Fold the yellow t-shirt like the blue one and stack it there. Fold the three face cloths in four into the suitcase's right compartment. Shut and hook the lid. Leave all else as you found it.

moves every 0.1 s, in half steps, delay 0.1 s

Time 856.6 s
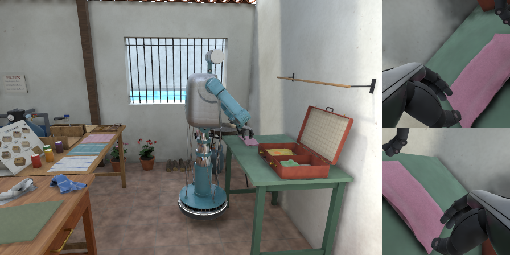C516 R617657705513599503595487528030t515524624i521569625m504569625e585593627 L616657756513599500402513512030t515476624i521431625m504430625e567594828

R507482505497464506500 L532482500501534508500e527456519
R508482503495464509500 L532482500503534508500
R508482503495466509500 L530482500503536508500
R508482503497466508500 L532482500501536508500
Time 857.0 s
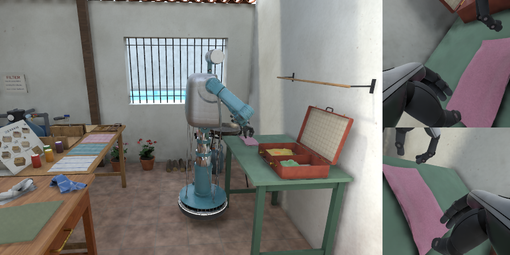C516 R618653706507600502585493552030t515524624i521569625m504569625e589584622 L623654756507600499408507537030t515476624i521431625m504430625e573585831

R508484503497464508500 L532482500501536508500
R509482505497464506500 L532482500501536508500
R507482505497468506500e529452505 L528482501503532508500
R504488503499480504500 L518488500501520506500
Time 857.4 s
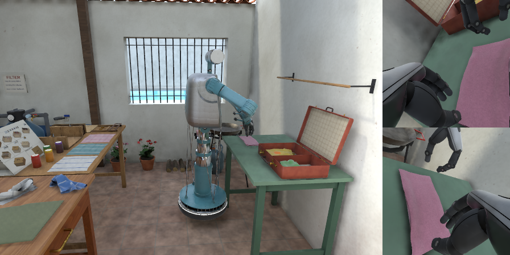C516 R620650707502600501569498572030t515524624i521569625m504569625e594576621 L629650756502600499420502560030t515476624i521431625m504430625e580575832

hold
L500500500
hold
R500500500500498500500t500497500i500503500m500503500 L502500500500502500500t500503500i500497500m500497500
